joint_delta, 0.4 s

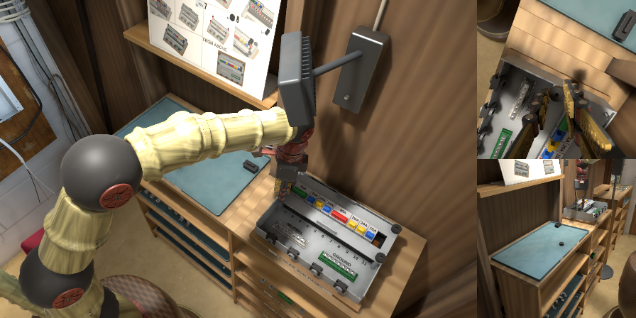R joints 21 7 21 88 0 65 45, 553 -199 106, -1 1 -100, 92 40 -1, 22. Torso joints 14. Base. Camera 65 -386 919, 51 35 -79, 55 -84 -1

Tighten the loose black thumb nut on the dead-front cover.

R499500500499498500400515 B500500500
